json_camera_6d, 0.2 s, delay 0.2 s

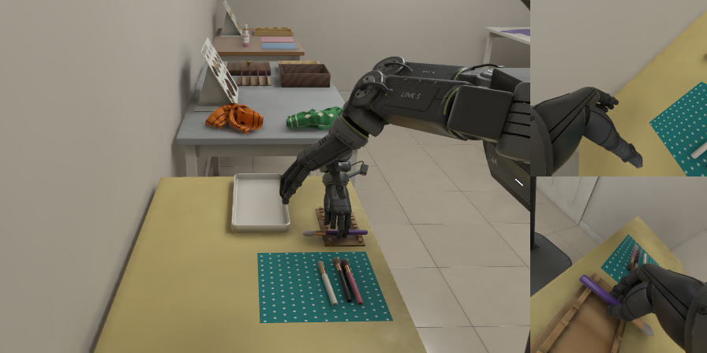R 188 137 1316, 0 92 39, 2 39 -92, 9, tips 13 24 105, 20 46 106, 6 46 106, -9 34 55, -18 33 50. L 85 31 935, 0 92 39, 100 -1 2, 81, tips 13 10 103, 18 -89 104, 3 -89 105, -11 -90 102, -24 -88 86. Base. Camera 663, 1 -92 -39
{"right": {"position": [0.188, 0.137, 1.316], "rotation": [1.000, -0.008, 0.023, 0.024, 0.392, -0.919], "gripper": 0.009, "thumb": [0.013, 0.024, 0.105], "index": [0.020, 0.046, 0.106], "middle": [0.006, 0.046, 0.106], "ring": [-0.009, 0.034, 0.055], "little": [-0.018, 0.033, 0.050]}, "left": {"position": [0.085, 0.031, 0.935], "rotation": [-0.026, -0.390, 0.921, 1.000, -0.007, 0.025], "gripper": 0.081, "thumb": [0.013, 0.010, 0.103], "index": [0.018, -0.089, 0.104], "middle": [0.003, -0.089, 0.105], "ring": [-0.011, -0.090, 0.102], "little": [-0.024, -0.088, 0.086]}, "base": [0.000, 0.000, 0.000]}

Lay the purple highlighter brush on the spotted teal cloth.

{"right": {"position": [0.187, 0.126, 1.307], "rotation": [1.000, -0.008, 0.023, 0.024, 0.392, -0.919], "gripper": 0.000, "thumb": [0.013, 0.035, 0.103], "index": [0.019, 0.040, 0.104], "middle": [0.005, 0.044, 0.103], "ring": [-0.009, 0.034, 0.053], "little": [-0.017, 0.033, 0.048]}, "left": {"position": [0.086, 0.031, 0.935], "rotation": [-0.026, -0.391, 0.920, 1.000, -0.007, 0.025], "gripper": 0.081, "thumb": [0.013, 0.010, 0.103], "index": [0.018, -0.089, 0.104], "middle": [0.003, -0.089, 0.105], "ring": [-0.011, -0.090, 0.102], "little": [-0.024, -0.088, 0.086]}, "base": [0.000, 0.000, 0.000]}
